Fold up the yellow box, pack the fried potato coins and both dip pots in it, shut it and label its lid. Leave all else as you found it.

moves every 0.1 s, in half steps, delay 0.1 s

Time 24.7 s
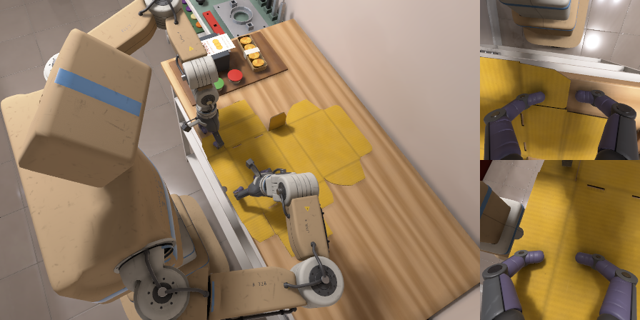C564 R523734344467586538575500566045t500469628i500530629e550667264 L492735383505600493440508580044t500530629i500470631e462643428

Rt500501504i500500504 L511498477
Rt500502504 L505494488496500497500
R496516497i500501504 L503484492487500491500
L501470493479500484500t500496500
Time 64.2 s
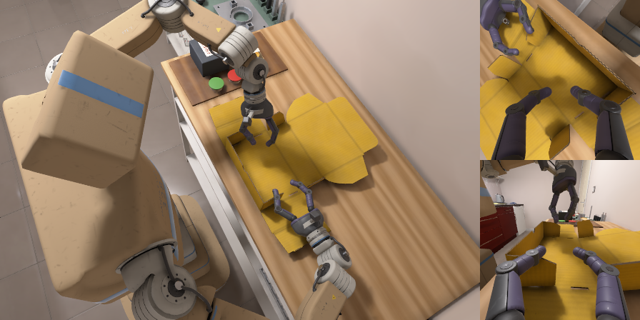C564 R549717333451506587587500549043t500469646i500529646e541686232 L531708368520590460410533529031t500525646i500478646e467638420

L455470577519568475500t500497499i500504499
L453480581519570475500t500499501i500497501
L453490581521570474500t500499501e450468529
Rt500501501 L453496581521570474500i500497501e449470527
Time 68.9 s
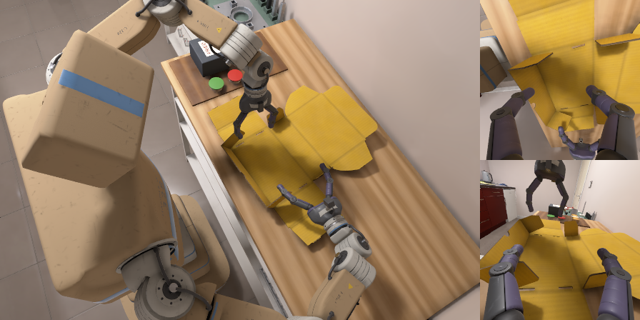C564 R561709339457517589588487545123t500431647i500571647e545679237 L527705375510597480592499540085t500551646i500450647e468626410

R512502510496500500500t500499499 L519538457
R509502509496500500500 L515546466500498500500
R508502507496502500500 L508550476500498500500
R511504508496502500500 L506552481
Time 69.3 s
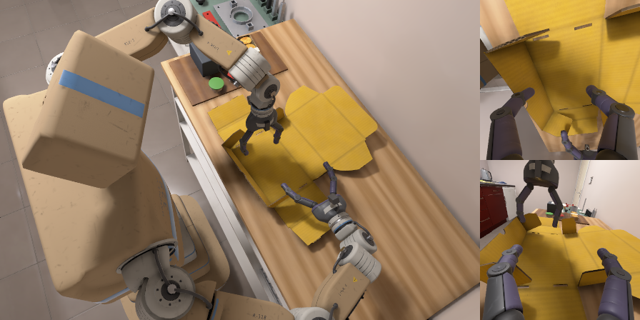C564 R564710340457520588588489546124t500430646i500571647e547677242 L532714365510598480591499541085t500551646i500450647e474631401

R512504507496500500500 L503548488500498500500
R511502508496500500500 L501544493
R511502508496500500500t500499500 L499542498500498500500
R508502507496500500500 L497536499502498499500
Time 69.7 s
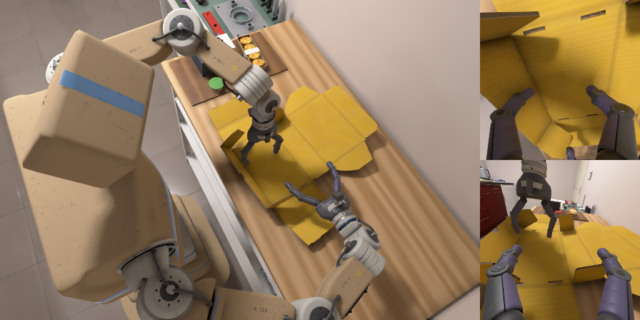C564 R567712342457522588589491546124t500429646i500571647e548676246 L533724362509598481591500542085t500551646i500450647e477638399

R504500505 L496522500
hold
hold
Rt500501500
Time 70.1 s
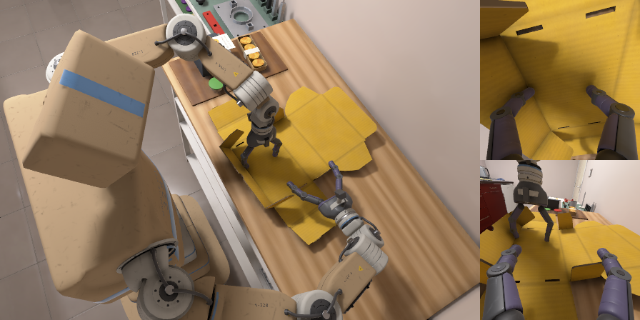C564 R569712343457524587588492546126t500428646i500571647e549675249 L533729362510598482590499543085t500551646i500450647e478642398

hold
hold
R494496501
R494498501 L494496501
R494498501
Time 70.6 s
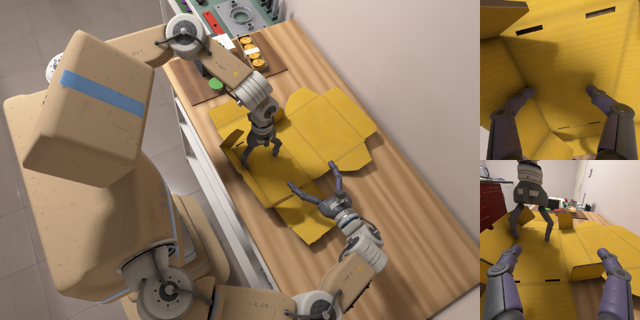C564 R568712343457524587588492546125t500429646i500571647e549675249 L533729362510598482590499543085t500551646i500450647e478642398

hold
hold
hold
R496488500 L515498513500486500500
R496482500 L531500523500474500500
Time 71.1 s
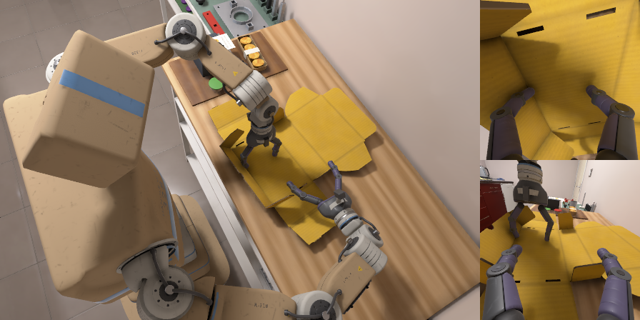C564 R568713343457524587588492546125t500429646i500571647e549675249 L533728362510598482590499543085t500551646i500450647e478641399

R496484502 L526506521500478500500
L509512509
L496516502
R497496504500502500500t500497500i500502500 L496516500
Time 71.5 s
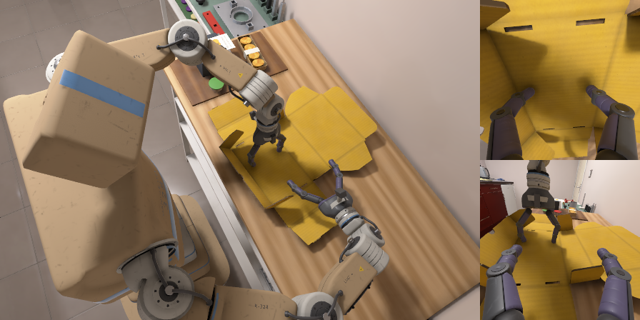C564 R568710343457524587588492546125t500429646i500571647e549674248 L538730366511598483584500554085t500551646i500450647e479644396

R509496522498504501500
R519496544496506502500 L496514500
R526496558497508504500
R525500555497510504500
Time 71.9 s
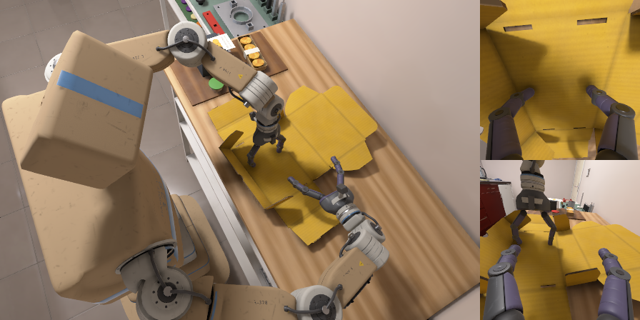C564 R570710347459524588590493544126t500426646i500573647e549674253 L538730366511598482584500554085t500551646i500450646e480645396

R513520531489506510500
R503538510480502519500 Li500500502
R496548500476500523500e492504557
R492548497475500521500e489508554
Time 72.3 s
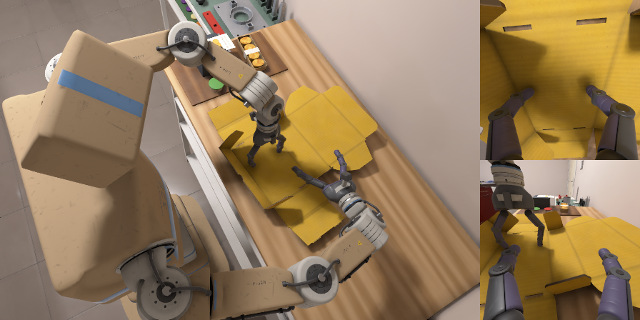C564 R574713354461527588591500541126t500426646i500573647e549673266 L538730366511598482584500554085t500551646i500449646e480645396

R481526489483500515500e495506512 Li500500502
R472502483493502508500e505502469
R471484481503500505500e508502454
R473478482507498505500t500498499i500501500e504504467 Li500500502
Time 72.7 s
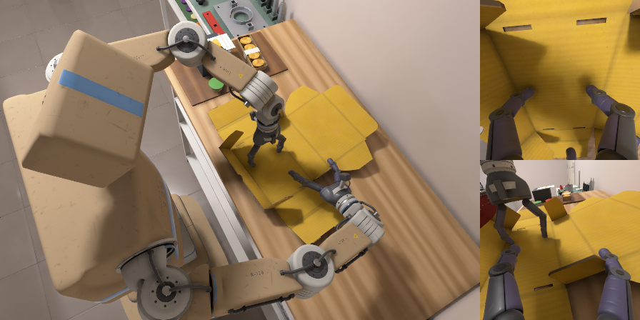C564 R572721352457533584590518539126t500426646i500574646e548674268 L538730366511598482584500554085t500551646i500449646e480645396

R475474481509494509500e503502479
R471472476510490511500t500496498i500500501e501502479
R465472470512488510500i500499501e501504475
R462474463513488509500t500495497i500500499
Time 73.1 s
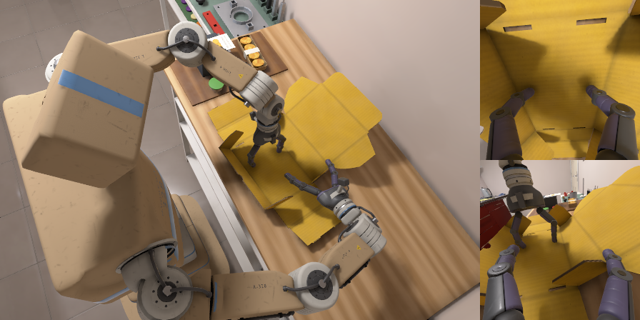C564 R567716348452526584588520544126t500424645i500579644e549675261 L538730366511598482584501554085t500551646i500449646e480645396

R458478460514486511500
R456484459514486511500
R449490460512490510500t500496498i500502498 Lt500500499
R446496462509496509500t500495497i500503498
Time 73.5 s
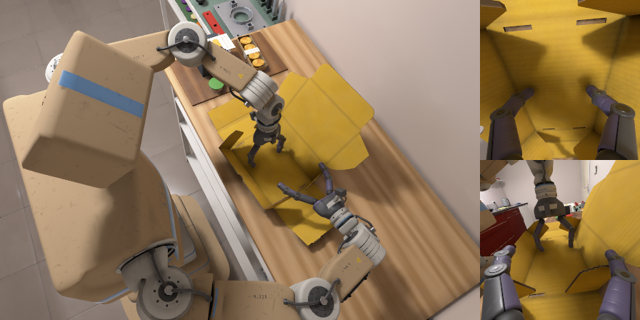C564 R560711341444515581582520553126t500420642i500582642e549676253 L538730366511598482584501554085t500551646i500450647e480645396

R447504464508500507500t500495497i500504497
R451510468i500503498
R468508480502500504500
R485502492 Lt500499501
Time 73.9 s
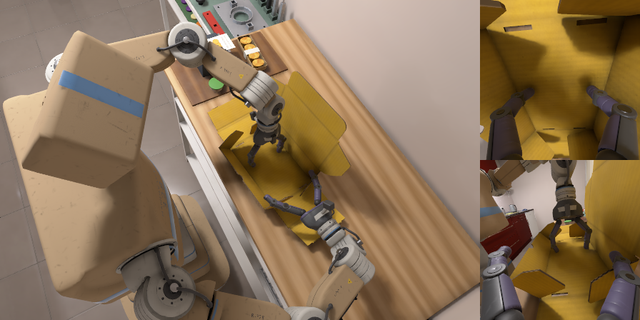C564 R550712334442508581581519556126t500414639i500587638e545682241 L538730366510598482584502554085t500552645i500450647e480645396

Ri500499500
hold
Rt500503502i500495503
R497508499504500498500i500497503
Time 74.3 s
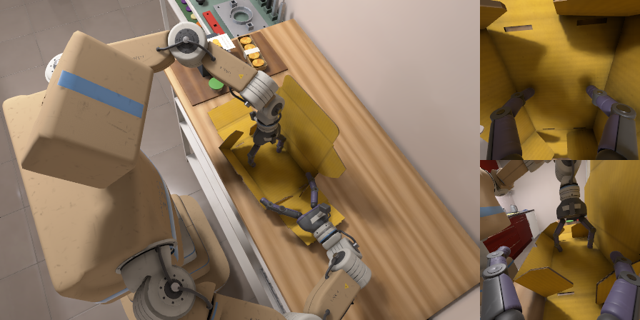C564 R549712333442508581581520556126t500414639i500587638e545683239 L538730366510598482584501554085t500551646i500450647e480645396

R499514498505500493500t500505503
R500516500506500490500t500504503i500496503 Li500499501
R501514502506502490500t500504502i500494503
R504514503507502492500t500503502i500494504
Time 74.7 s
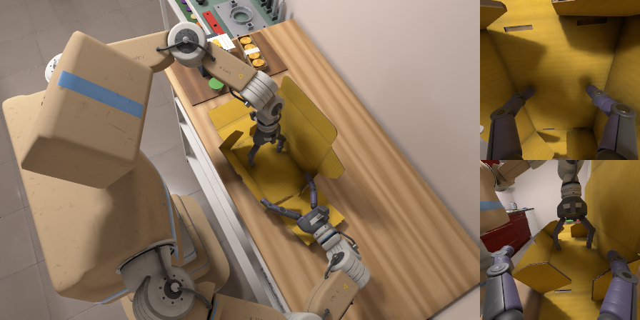C564 R549714332442507581581514557126t500418641i500584641e545683240 L538730366510598482584501554085t500551646i500450647e480645396

R504512505505500493500t500503502i500495503
R503510505504500494500i500496502
R502508504501500497500t500503502i500495502 Lt500499501
R503506501t500504502i500496501
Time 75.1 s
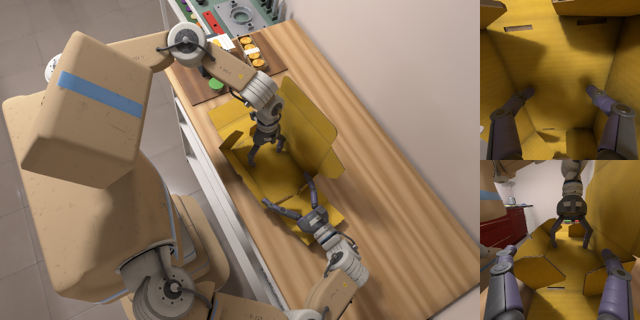C564 R550716333443507582582503557126t500422644i500576645e545684241 L538730366511598482584501554085t500551646i500450646e480645396

R504504503497500504500t500500499i500494501
R503504505t500503501i500494502 Li500498501
R503504505496500506500t500503501 Lt500499500
R504504505t500507503i500495501
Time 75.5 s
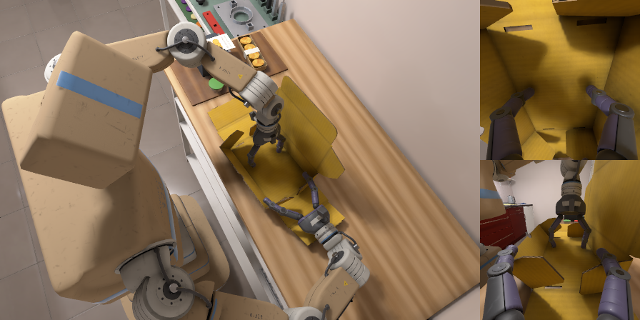C564 R551716333443507582582503557126t500423644i500568647e545683242 L538730366511598482584500554085t500551647i500450646e480645396

R504506505
R503506505495500504500
R502506504 Lt500499500
R504508503
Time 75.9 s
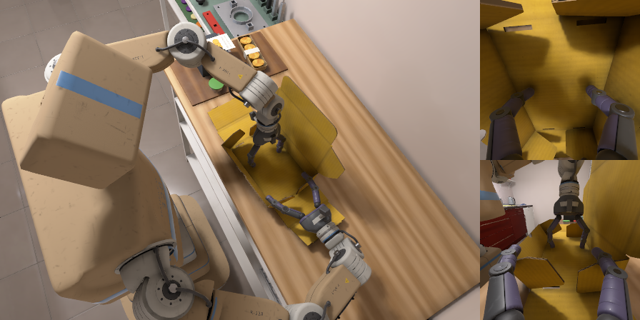C564 R553716334443507582582504557117t500427646i500561649e546683244 L538730366511598482584501554085t500551646i500449646e480645396

R504508505
R504508505t500503501i500502499
R504508505 Li500498502
R504510505 Lt500499500
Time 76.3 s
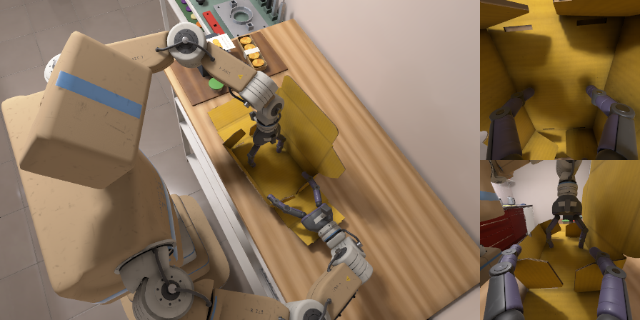C564 R554716334443507582582505557113t500428647i500558650e546682245 L538730366511598482584501554085t500551646i500450646e480645396

R504510505t500504500i500504498
R504512505
R504512505t500505500i500504498 Li500498501
R504514505t500506500i500503498
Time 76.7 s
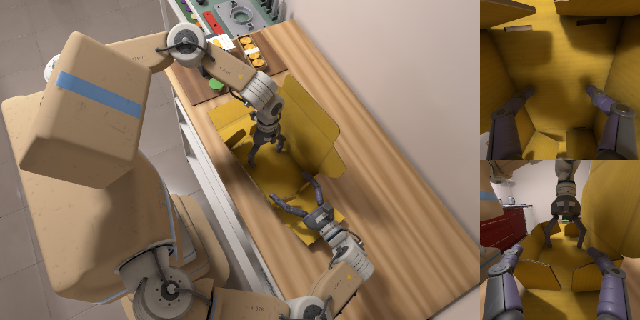C564 R555715335443507582582504557106t500431647i500553650e546682247 L538730366511598482584501554085t500551646i500450647e480645395

R504514505497500504500
R503516505499500503500t500506500i500503498
R503516505t500507500i500502498 Li500497501
R502518504498500501500t500508500i500502498
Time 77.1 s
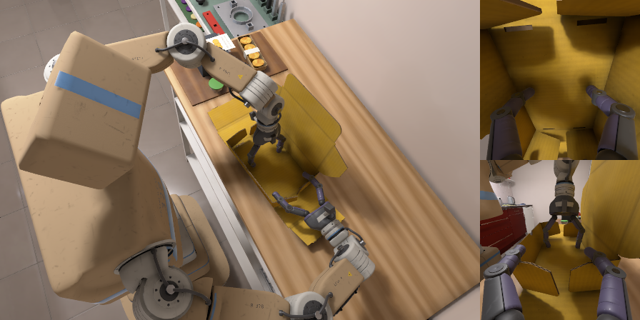C564 R556715336443507582582503557096t500435646i500548649e547681249 L538730366511598482584501554085t500551646i500450647e480645395

R499518503t500509501i500501499
R496518502500500500500t500509500i500500499
R495518503502502499500t500509500i500499499
R495518503501502497500t500507500i500498499
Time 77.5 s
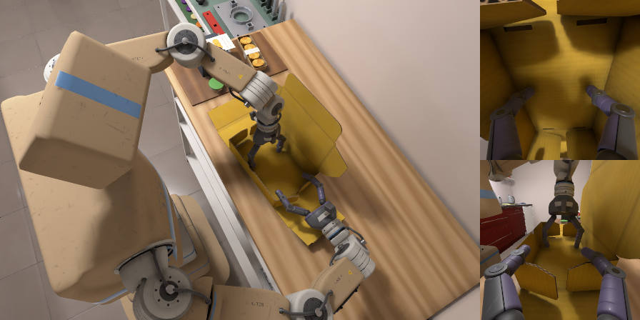C564 R556716336443507582582502557081t500445647i500543647e547681250 L538730366511598482584501554085t500551646i500450647e480645395

R492518502501500497500t500506500i500498500 Lt500499500
R494518501t500505500i500497500
Rt500504500i500497500
Rt500504500i500496500
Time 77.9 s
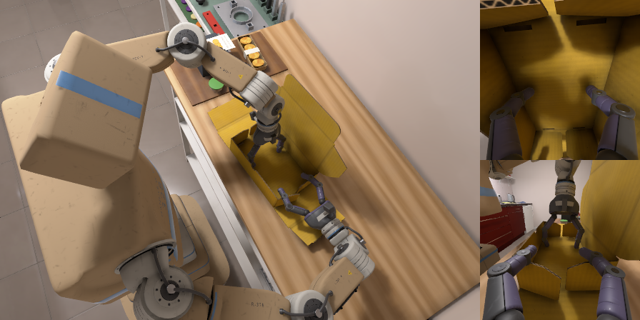C564 R556716336443507582582500557068t500454646i500539647e547681249 L538730366511598482584501554085t500551646i500449647e480645395

Rt500505500i500496500
hold
Rt500506499i500496499
L494500501
